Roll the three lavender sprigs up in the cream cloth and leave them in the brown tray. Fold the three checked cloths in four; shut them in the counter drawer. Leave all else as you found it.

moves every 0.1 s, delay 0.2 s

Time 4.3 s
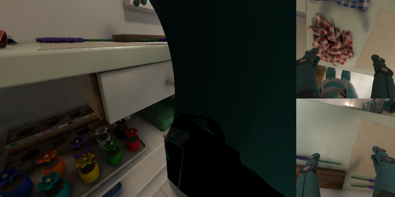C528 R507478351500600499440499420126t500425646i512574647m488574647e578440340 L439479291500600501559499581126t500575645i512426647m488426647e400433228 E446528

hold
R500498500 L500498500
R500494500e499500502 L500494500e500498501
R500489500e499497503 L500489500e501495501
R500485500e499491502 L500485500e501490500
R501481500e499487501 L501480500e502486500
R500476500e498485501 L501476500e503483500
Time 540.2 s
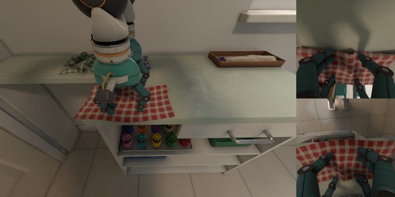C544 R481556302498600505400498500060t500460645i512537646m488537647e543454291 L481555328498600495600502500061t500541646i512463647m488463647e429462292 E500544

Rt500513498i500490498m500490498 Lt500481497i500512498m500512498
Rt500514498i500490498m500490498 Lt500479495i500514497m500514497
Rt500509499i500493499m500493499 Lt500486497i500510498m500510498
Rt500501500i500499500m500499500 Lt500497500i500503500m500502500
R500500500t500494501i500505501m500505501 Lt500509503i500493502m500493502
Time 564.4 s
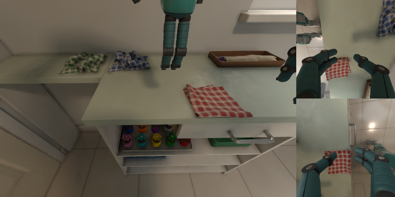C544 R573535296500599516500516401043t500470645i512530646m488530646e621433250 L508526320500599515500485599035t500525644i512473645m488474645e447433288 E500544

R506516479508500499500t500501500i500501500m500500501 L477499522506500500500t500497500i500502500m500502500
R505516483509500500500i500499500m500499500 L476498523506500500500t500502501i500500501m500499501
R505516487509500500500t500501500 L475498524506500500500t500496500i500502500m500503500
R504514491509500500500t500500501i500499500m500499500 L478498522505500500500t500500501i500501501m500501501
R502514494509500500500t500501500m500499500e497503508 L480498520505500500500t500495499i500504499m500504499
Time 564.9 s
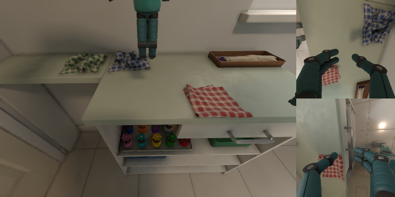C544 R576543285500595531500531405040t500471645i512529647m488529647e628440241 L496525333500597525500475597032t500524645i512475646m488476646e439432288 E500544

R501516495510500500500i500499500m500499500e486494527 L480498519505500501500t500488496i500510498m500510498
R502518495511499500500e484500531 L479498520505500500500t500499500i500501500m500501500
R502520494512499500500i500498500m500499500e495520518 L480500520505500500500t500493498i500505499m500506499
R502520495514500500500i500499500e505535506 L482497518505500500500t500504503i500500502m500499502
R502521495514500500500i500499500m500498500e507542500 L486498515504500500500t500499500i500502500m500502500
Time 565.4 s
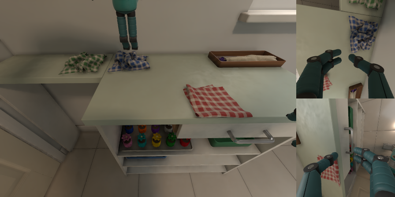C544 R577552282500588548500548412038t500472646i512528647m488528647e625442248 L484524344500594534500466594018t500517643i512481645m488482645e431432287 E500544

R502521495514500500500t500501500m500499500e506543497 L487498513504500500500t500492497i500507498m500507498
R502520496513500500500t500503500i500498500m500498500e504540495 L490498510503500500500t500501501i500499500m500500501
R501521497511500500500t500506499i500495499m500496499e503538494 L493500506t500495499i500505499m500505499
R501519497509500500500t500502500i500498500m500498500e502533493 L497501502t500504503i500499502m500498502
R501517497507500500500t500499500m500499500e502528492 Lt500497499i500503500m500504499
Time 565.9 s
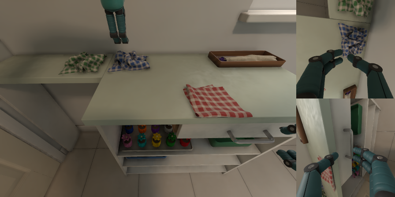C544 R578563279500573568500568427035t500474645i512526647m488526647e628463249 L477523351500592540500460592012t500514643i512484645m488485646e427432287 E500544

R500516500505500500500m500501500e500522495 L500500500501500500500t500490496i500508498m500509497
R500516503503500500500i500501500m500501500 Lt500503501i500499500m500498500
R500514508502500500500 Li500498501m500496501
R500514510501500500500 Li500495502
R500512510501500500500
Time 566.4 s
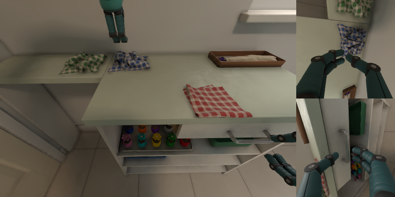C544 R578572280500566576500576434033t500474645i512525646m488525646e628477246 L476523352500591541500459591005t500511643i512488645m488489645e426432287 E500544

R500509509
R500506506
R500502503
hold
hold
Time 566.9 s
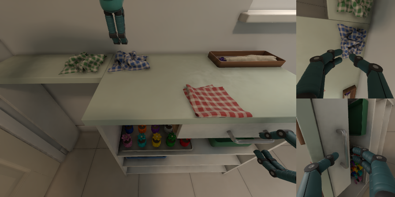C544 R578577284500564576500576436034t500474645i512525646m488525646e625482249 L476523352500591541500459591016t500517645i512484646m488484646e426432287 E500544

R500501501
R500503504
R500506508
R500509510
R500510511
R500508510
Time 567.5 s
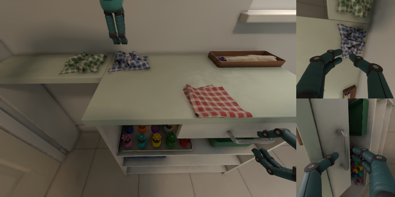C544 R578579286500565576500576435034t500474645i512525646m488525646e625482250 L476523352500591541500459591016t500517645i512484646m488484646e426432287 E500544

R500506508
hold
R500501501
Rt500504500i500496500m500496500
Rt500504499i500497499m500497499
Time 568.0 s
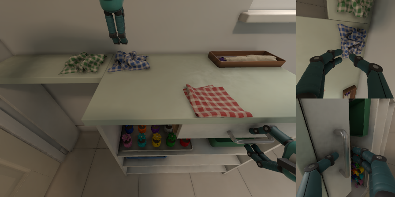C544 R578583291500565576500576435034t500474645i512525646m488525646e623484252 L476523352500591541500459591016t500517645i512484646m488484646e426432287 E500544

Rt500513496i500490497m500490497
Rt500523491i500482494m500482494
Rt500499501i500499501m500499501
Rt500500501i500500501m500499501
Rt500486505i500509504m500510504
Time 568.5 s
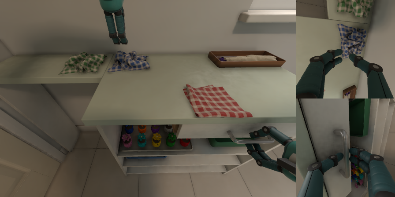C544 R578583291500564576500576436006t500490641i512513643m488513643e623484252 L476523352500591541500459591016t500517645i512484646m488484646e426432287 E500544

Rt500498501i500502501m500502501
Rt500507498i500495499m500495499
Rt500502500i500498500m500498500
Rt500510497i500492498m500492498
Rt500499501i500500501m500499500
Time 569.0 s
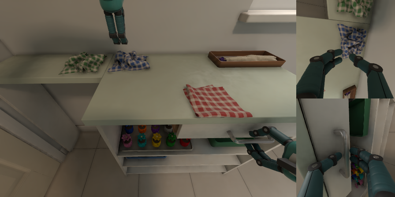C544 R578583291500565576500576435014t500485644i512516646m488516646e623484252 L476523352500591541500459591016t500517645i512484646m488484646e426432287 E500544

Rt500507498i500494498m500494498
Rt500496502i500502501m500502501
Rt500505498i500495498m500496499
Rt500514494i500489496m500489496
Rt500521489i500483493m500483493
Rt500516492i500488495m500488495
Rt500510496i500491497m500491497
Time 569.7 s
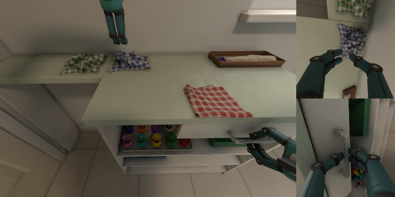C544 R578583291500565576500576435002t500491642i512510644m488510644e623484252 L476523352500591541500459591016t500517645i512484646m488484646e426432287 E500544

Rt500505499i500495499m500495499
Rt500512494i500489495m500490495
Rt500518489i500484492m500484492
Rt500519487i500483491
Rt500520487i500482491m500483491
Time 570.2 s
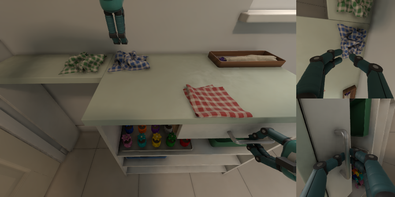C544 R578583292500564577500577436000t500496642i512506644m488506644e623484252 L476523352500591541500459591016t500517645i512484646m488484646e426432287 E500544

Rt500519488
Rm500484492
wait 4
R500499494
R500499493
R500499491
R500499489
R500499486
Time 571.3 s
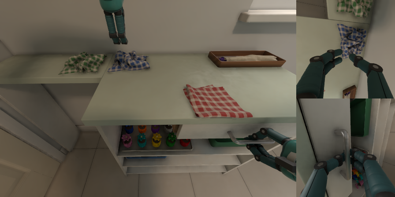C544 R579582289500564577499577436000t500497641i512504644m488503644e623483249 L477522350500591541500459591016t500517645i512484646m488484646e427431285 E500544

R500499484t500520487i500483490m500484491
R500499482
R500499482
R500498482e502501497
R500498483499500500500t500519488i500484491m500484491
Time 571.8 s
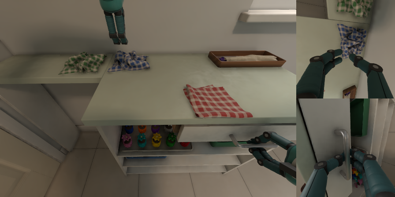C544 R579582286500564577499577436000t500498641i512503644m488503644e624484248 L477522349500591541500459591016t500517645i512484646m488484646e427431285 E500544

R499499483
R499499481499499500500t500499501i500500501m500499500
R499499478498499500500t500509495i500491496m500491496
R499499477497500500500t500519487i500483491m500483491
R500499476m500482490
